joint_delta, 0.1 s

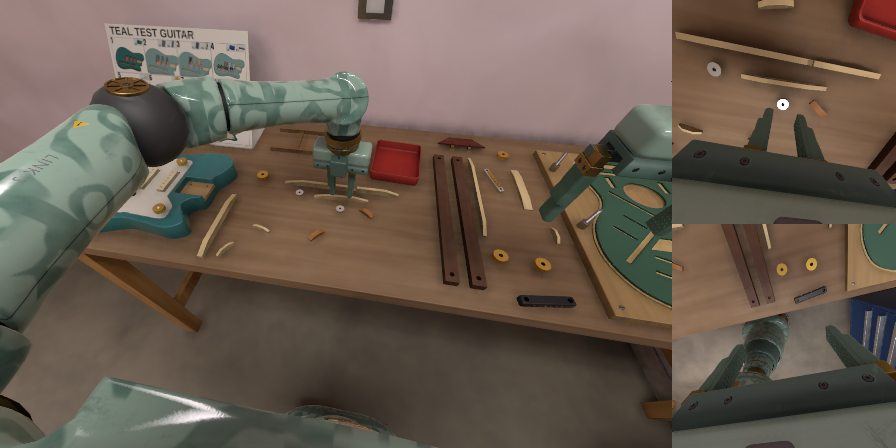R joints 116 61 -88 120 -117 126 -163, 393 -266 1120, 0 0 -100, 0 -100 0, 110. L joints 95 12 -100 64 122 -96 78, 573 75 930, -1 1 -100, -4 -100 -1, 30. Torso joints 329. Base. Head 10 52. Camera 144 12 1358, 61 11 -79, 17 -98 0

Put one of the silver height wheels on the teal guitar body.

R500501500500501499500500 L482497499494476521491500 B500500500 E500500
